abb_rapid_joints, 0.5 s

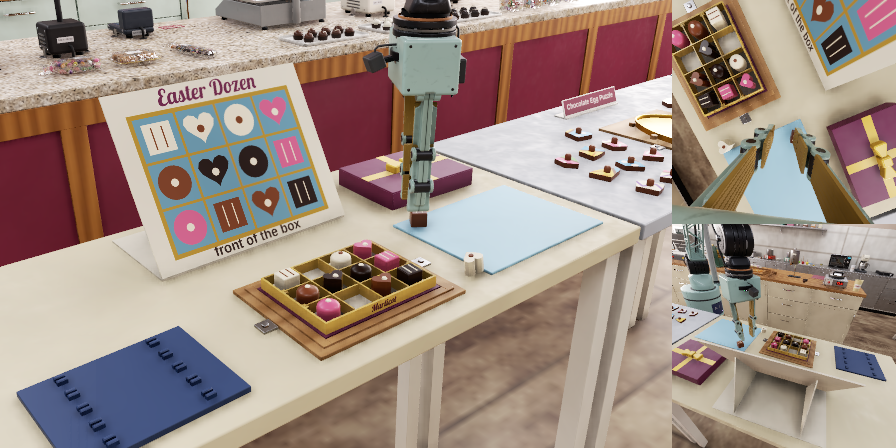R joints 35 41 90 1 48 -3, 727 -483 79, 2 0 -100, -54 -84 -1, 38. Torso joints 41. Base. Camera 1464 247 503, -56 -71 -42, -78 62 0
MoveAbsJ [35.0,40.8,90.1,1.0,48.3,-3.1], vmax, fine, tool0;
g_MoveTo 38.1;
Set_torso [41.3];
Set_base [0.0,0.0,0.0];

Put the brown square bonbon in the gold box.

MoveAbsJ [36.7,40.7,91.9,-0.1,47.2,0.5], vmax, fine, tool0;
Set_base [0.2,0.1,0.0];
